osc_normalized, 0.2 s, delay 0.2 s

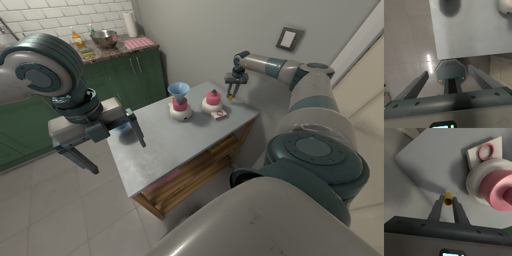R 562 -743 65, 11 -11 -99, 66 75 -1, 29. L 404 -8 270, 0 0 -100, 0 -100 0, 128. Base. Camera 117 -51 618, 51 -41 -76, -62 -79 0

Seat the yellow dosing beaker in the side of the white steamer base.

[-0.138, 0.210, 0.059, -0.004, 0.001, 0.143, 0.60, 0.000, 0.000, 0.000, 0.000, 0.000, 0.000, -1.00, 0.000, 0.000, 0.000]
